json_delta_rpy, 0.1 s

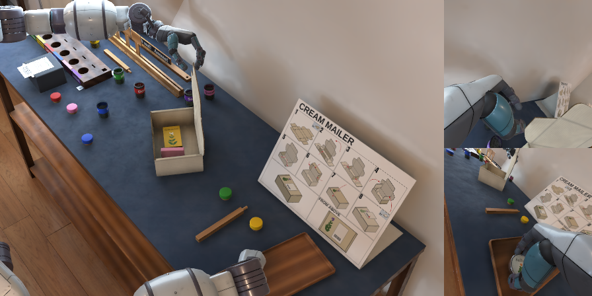R 775 -475 25, 0 1 -100, 58 81 0, 49, tips 21 22 153, 30 89 154, 5 93 154. L 872 303 181, 0 -88 -47, -100 0 0, 24, tips 21 -36 153, 29 -80 154, 6 -80 154. Base. Camera 454 -1179 1324, 24 66 -71, 94 -34 0

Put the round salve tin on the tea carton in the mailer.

{"right": {"grip": 0.28}, "left": {"grip": 0.21}}
